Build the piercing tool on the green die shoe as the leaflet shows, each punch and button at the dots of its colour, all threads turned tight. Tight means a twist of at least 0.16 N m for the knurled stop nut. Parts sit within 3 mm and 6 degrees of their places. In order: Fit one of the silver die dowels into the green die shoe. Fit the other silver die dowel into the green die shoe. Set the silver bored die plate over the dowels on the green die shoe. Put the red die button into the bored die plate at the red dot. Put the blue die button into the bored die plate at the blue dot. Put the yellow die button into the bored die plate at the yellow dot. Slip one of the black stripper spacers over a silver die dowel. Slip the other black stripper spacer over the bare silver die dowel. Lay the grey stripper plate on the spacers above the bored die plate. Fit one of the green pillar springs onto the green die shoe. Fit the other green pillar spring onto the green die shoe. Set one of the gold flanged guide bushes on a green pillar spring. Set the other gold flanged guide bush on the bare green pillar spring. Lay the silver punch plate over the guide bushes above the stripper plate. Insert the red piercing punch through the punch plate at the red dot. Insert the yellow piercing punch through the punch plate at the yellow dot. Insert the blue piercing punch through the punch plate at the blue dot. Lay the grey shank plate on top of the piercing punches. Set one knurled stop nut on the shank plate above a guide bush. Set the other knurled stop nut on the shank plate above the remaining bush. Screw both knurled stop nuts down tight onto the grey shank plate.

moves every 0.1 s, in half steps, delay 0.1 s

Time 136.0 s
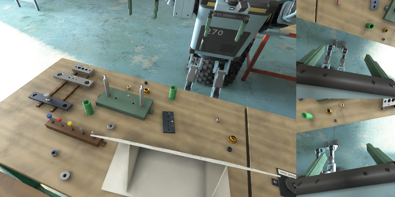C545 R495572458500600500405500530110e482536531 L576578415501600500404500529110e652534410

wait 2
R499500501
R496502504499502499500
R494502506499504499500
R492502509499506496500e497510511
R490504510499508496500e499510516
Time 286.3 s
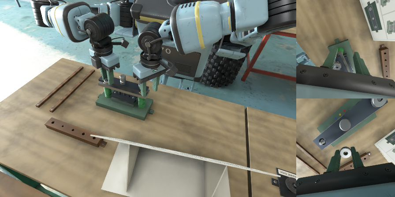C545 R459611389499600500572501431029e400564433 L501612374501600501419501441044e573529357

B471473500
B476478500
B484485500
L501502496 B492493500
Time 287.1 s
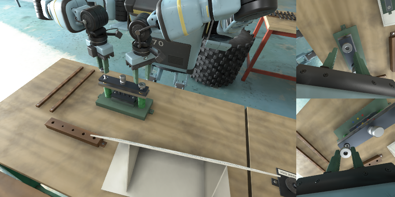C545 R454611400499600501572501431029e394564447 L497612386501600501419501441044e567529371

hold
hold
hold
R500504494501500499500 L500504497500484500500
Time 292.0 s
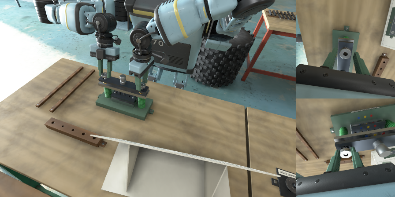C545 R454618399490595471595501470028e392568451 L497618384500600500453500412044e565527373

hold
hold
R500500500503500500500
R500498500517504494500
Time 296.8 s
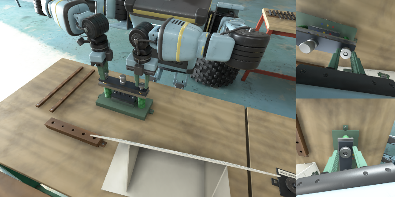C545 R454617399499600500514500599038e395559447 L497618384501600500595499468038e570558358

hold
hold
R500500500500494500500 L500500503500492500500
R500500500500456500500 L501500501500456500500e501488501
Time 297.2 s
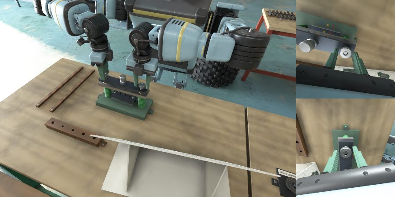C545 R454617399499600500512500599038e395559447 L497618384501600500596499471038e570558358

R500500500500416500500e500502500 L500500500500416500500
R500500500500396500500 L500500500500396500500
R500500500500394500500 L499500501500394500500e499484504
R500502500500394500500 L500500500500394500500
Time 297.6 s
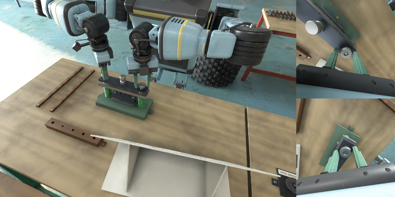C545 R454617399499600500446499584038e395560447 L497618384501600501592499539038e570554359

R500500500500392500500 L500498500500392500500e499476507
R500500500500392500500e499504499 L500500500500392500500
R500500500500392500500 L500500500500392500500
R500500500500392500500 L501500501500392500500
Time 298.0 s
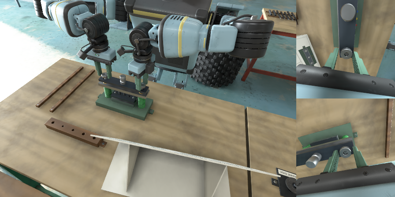C545 R454617399499600500402499519038e395562447 L497618384500600500536499593038e570550360

R500500500500394500500 L499500501500394500500e499478507
R500500500500394500500 L499500501500394500500
R500500500500394500500e500504500 L500500500500394500500e496476510
R500500500500392500500 L500500500500392500500
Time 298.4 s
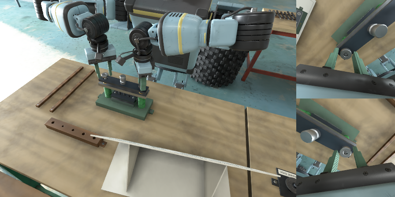C545 R454617399500600500418500443038e394564446 L497618384501600500458500591038e569545362

R500500500500392500500 L500498500500392500500e497474511
R500500500500392500500 L500500500501392501500
R500500500499392501500e501502499 L500500500501392501500e497472514
R500500500499394501500 L500500500500394500500
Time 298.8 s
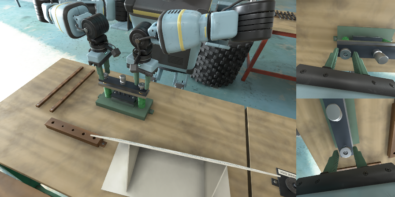C545 R454617399499600500483500401038e394565446 L497618384500600500406500533038e569540365

R500500500500392500500 L500500500500392500500
R500500500500392500500e500506500 L499500501500394500500e492470517
R500500500500392500500 L500500500500394500500
R500500500500394500500 L500500500500394500500e490468521
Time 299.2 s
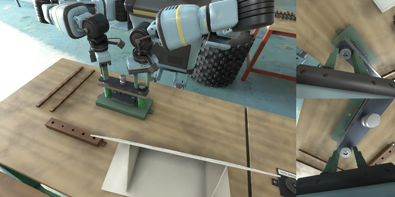C545 R454617399499600500560501420038e394567446 L497618384500600500410500456038e567533368

R500502500500400500500 L501502501500400500500
R500500500500438500500 L500498500500436500500
R500500500500478500500
hold
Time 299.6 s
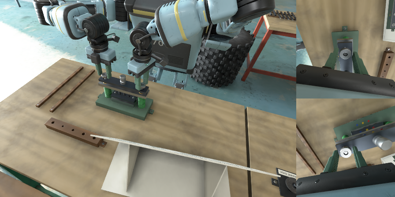C545 R454617399499600501590501456038e394568446 L497618384500600500442500419038e566530371

R500500500500500500480 L500500500500500500480
hold
hold
hold
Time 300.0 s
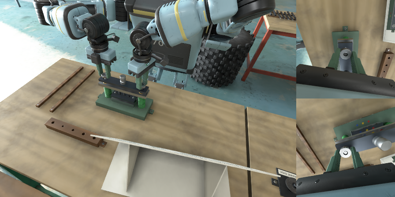C545 R455617399499600501590501456029e394568446 L497618384501600500442501419029e566530371

R500500500500508500500 L499500499500508500500
R500500500500546500500e500490503 L499500499500546500500e504510493
R500500500500588500500 L499500499500588500500
R500500500500608500500 L499500499500610500500
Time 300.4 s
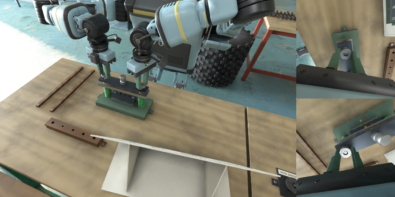C545 R454617399499600500563501422029e394567446 L497618384501600500413501451029e567532369

R500500500500612500500e500492503 L499500499501614501500e510532479
R500500500500612500500 L499500499501614501500
R500500500500612500500 L499500499500612500500
R500500500500612500500e501490501 L499500499499612501500e507530484
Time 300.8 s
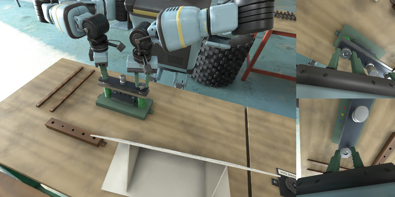C545 R454617399499600500495500400029e394566446 L497618384501600500402501521029e568540365

R500500500500612500500 L500500497499614501500
R500500500500612500500 L500500497500614500500e506524489
R500500500500612500500 L500500497500612500500
R500500500500614500500e500490503 L500500497500612500500e504524490
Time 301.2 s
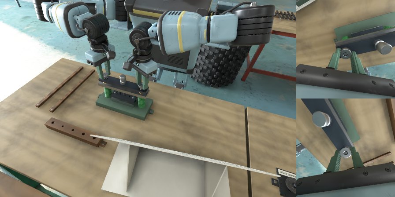C545 R454617399499600500423499436029e394564446 L497618384501600500451500587029e569545362

R500500500500612500500 L500500497500610500500
R500500500500610500500 L500500497500610500500e501520493
R500500500500610500500 L500500497500612500500
R500500500500612500500e499486501 L500500497500614500500
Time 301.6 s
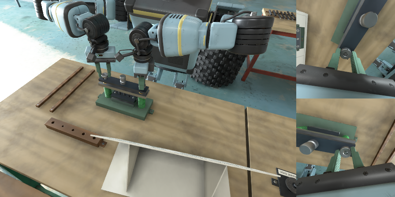C545 R455617399499600500401499514029e395563446 L497618384501600500531500595029e570550361

R500500500500614500500 L500500497500612500500e504520493
R500500500500612500500 L500500497500610500500
R500500500500612500500 L500500497500612500500e503518494
R499500501500612500500 L500500497500612500500
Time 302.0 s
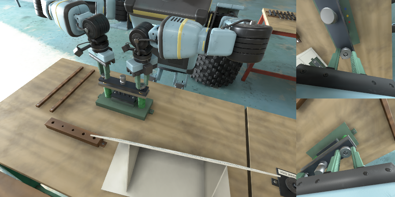C545 R455617399499600500444499583029e395560446 L497618384501600500591499541029e570555359

R499500501500612500500 L500500497500612500500e501516496
R499500501500612500500 L500500497500612500500
R499500501500606500500e501488501 L500500497500604500500e501514496
R499500501500566500500 L500500497500564500500
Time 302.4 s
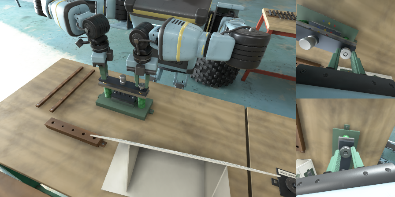C545 R455617399499600500522500598029e395559447 L497618384500600501592500462029e570558358

R499500501500524500500 L500500497500524500500
hold
hold
R499500501500498500510 L500500497500498500510
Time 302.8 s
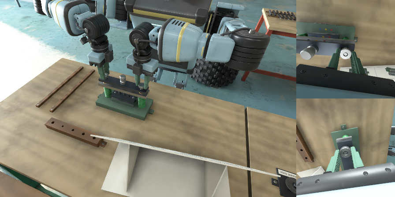C545 R455617399499600500533500595029e395558447 L497618384501600501588500452029e570559358

R499500501500498500509 L500500497500498500509
hold
hold
R500500500500492500500 L500500500500492500500
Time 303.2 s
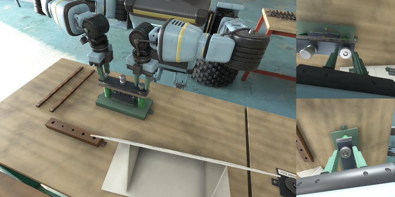C545 R454617399499600500532500595038e395558447 L497618384501600501588500452038e570559358

R500500500500454500500 L500500500500454500500
R499500499500412500500 L500500500500412500500e500484503
R499500499500392500500 L500500500500392500500
R500500500500390500500e500504500 L500500500500390500500
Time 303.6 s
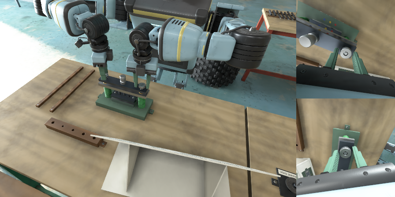C545 R454617399499600500478499598038e395560447 L497619384500600501600500505038e570556359

R500500500500390500500 L500500500500390500500
R501500499500388500500 L500500500500388500500e500478506
R500500500500388500500 L500500500500388500500
R500500500500388500500e499504499 L501498501501390499500
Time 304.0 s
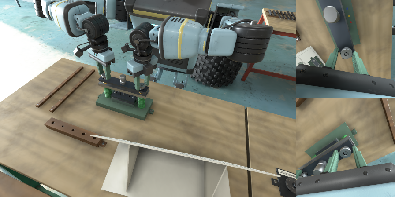C545 R454617399499600500413499550038e395562447 L497619384500600500564500577038e570552360

R500500500500388500500 L499500501500388500500e499476507
R501500499500388500500 L500500500500388500500
R500500500500388500500 L500498500500388500500
R500500500500388500500 L500502500501388499500e497478509
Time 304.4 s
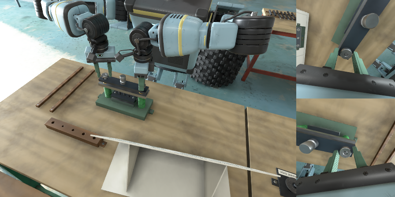C545 R454617399499600500405499469038e394563446 L497618384500600500486500599038e570548361

R500500500500388500500 L499500501500388500500
R500500500500388500500e500504500 L499500501500388500500e497472511
R500500500500390500500 L500500500500390500500
R500500500500390500500 L501500499500390500500
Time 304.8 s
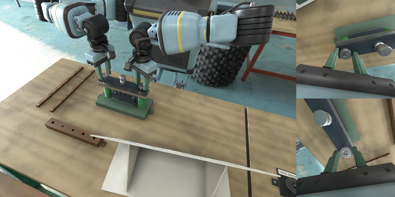C545 R454617399499600500458500409038e394565446 L497618384501600500418500557038e569542364

R500500500500388500500 L500500500500388500500e499472513
R500500500499388501500 L499500501500388500500
R500500500499388501500e500502500 L499500501500388500500e492466520
R500500500500388500500 L500500500500388500500
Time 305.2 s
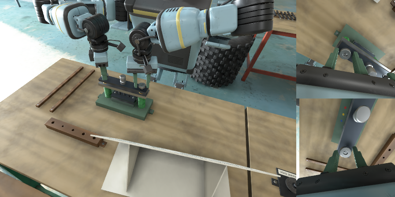C545 R454617399499600500540501408038e394567446 L497619384501600500403501477038e567536367

R500498500500388500500 L500498500500390500500
R500500500500396500500e500504500 L500500500500396500500e493468521
R500500500500434500500 L500500500500434500500
hold
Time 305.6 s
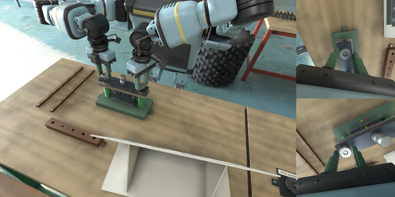C545 R454617399499600500589501455038e394567446 L497618384501600500440501420038e566530371

hold
R500500500500500500480 L500500500500500500480
hold
hold
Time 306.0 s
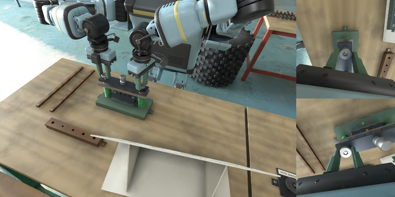C545 R454617399499600500590501457029e394568446 L497618384501600501442501419029e566530371

hold
R500500500500508500500 L499500499499508501500
R500500500500546500500 L499500499499548501500
R500500500500588500500 L500500497500590500500
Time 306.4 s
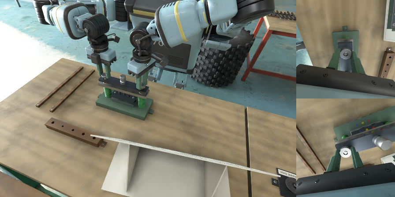C545 R454617399499600500583501444028e394568446 L497618384501600500430501428028e566532370

R500500500500608500500e500492503 L500500497500608500500e510532479
R500500500500612500500 L500500497499610501500
R500500500500612500500 L500500497499612501500e508528483
R500500500500612500500 L500500497500612500500
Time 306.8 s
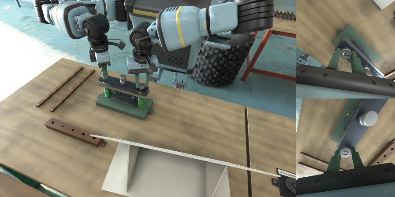C545 R454617399499600500516500401028e394566446 L497619384501600500400501501028e568538365

R500500500500612500500e500490503 L499500496500612500500e505528486
R500500500500612500500 L499500496501612501500
R500500500500612500500 L499500496499612501500e504522490
R500500500500612500500 L499500496499612501500
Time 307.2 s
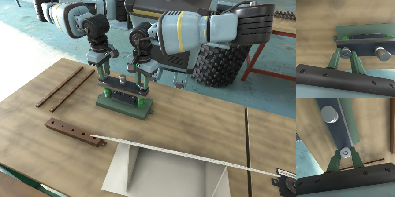C545 R454617399499600500438500422028e394565446 L497619384501600501433500574028e569544363

R500500500500612500500e500486503 L499500496499614501500
R500500500500612500500 L499500496500612500500
R500500500500612500500 L499500496500612500500
R500500500500612500500 L499500496501612501500e504522493
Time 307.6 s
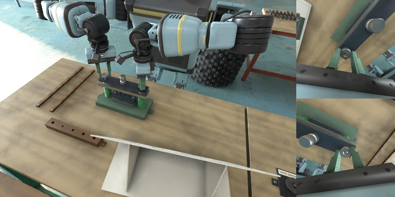C545 R454617399499600500400499494028e395563446 L497619384501600500511500599028e569550360

R500500500500612500500e499488501 L499500496501612501500
R500502500500612500500 L499500496499612501500
R500502500500612500500 L500500497499612501500e503518494
R500502500500612500500 L500500497500612500500
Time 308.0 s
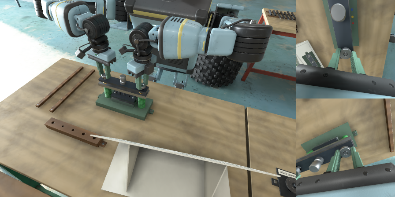C545 R455617399499600500428499570028e395561446 L497619384501600501581499559028e570554359

R499502501500610500500 L500500497500612500500e500516494
R497502500500612500500 L500500497499612501500
R499502501500612500500e501488501 L500500497500612500500e503516494
R499502501500604500500 L500500497500604500500
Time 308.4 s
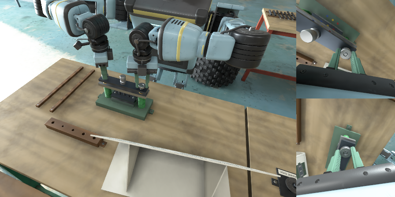C545 R455617399499600500503500600028e395559447 L497619384501600501598499480028e570558358

R499502501500566500500 L500500497499566501500
R499502501500524500500 L500500497500524500500
hold
hold
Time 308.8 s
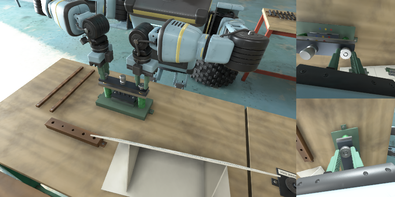C545 R455617399499600500532500595028e395559447 L497619384501600501588500452028e570560358

R499502501500500500510 L500500497499500501510
hold
hold
hold
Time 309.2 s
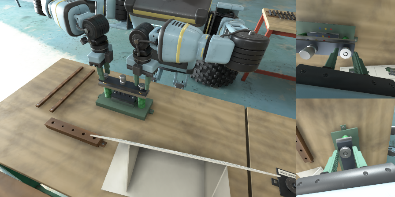C545 R454618399499600500533500595038e395559447 L497619384500600500588500452038e570560358

R500498500500490500500 L500500500500492500500
R500498500500452500500 L500500500500454500500e501490501
R499500499500412500500 L500500500500412500500
R499500499500392500500e500506497 L500500500500392500500e499480501
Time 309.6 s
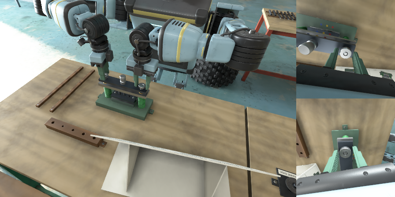C545 R454617399499600500499500600038e395560447 L497619384500600500599500483038e570558358

R501500499500390500500 L500500500501388499500
R501500499500390500500 L500498500500388500500e497480506
R500502500500388500500 L501502501500390500500
R499500501500388500500e499504501 L500500503500390500500e501482504
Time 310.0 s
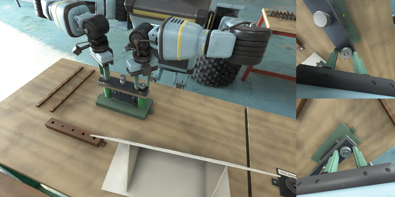C545 R454618399499600500426499567038e395562446 L497619384501600500579500561038e570554359

R500500500500388500500 L500500500501388501500
R501500499500390500500 L500500500500388500500e497474509
R500502500500388500500 L500500500500388500500
R499500501500388500500e497502503 L500498500500388500500
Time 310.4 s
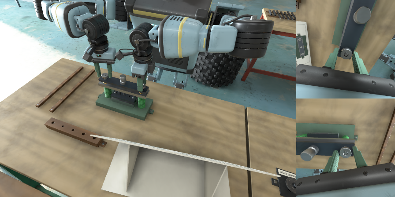C545 R454618399499600500400499490038e394564446 L497619384500600500508500600038e570549361

R500500500500388500500 L500500500500388500500
R501498499500388500500 L499500501500388500500e496474510
R500500500500388500500 L500500500501388501500
R500500500500388500500 L500500500501388501500e497474511
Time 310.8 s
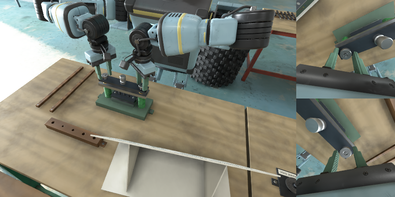C545 R454617399499600500440500420038e394565446 L497619384500600500431500573038e569544363

R500502500500388500500 L500502500501388499500
R500500500500388500500e501502499 L500498500500390500500
R499500501500388500500 L500500500500390500500
R500500500500388500500 L500500500500388500500e495470517
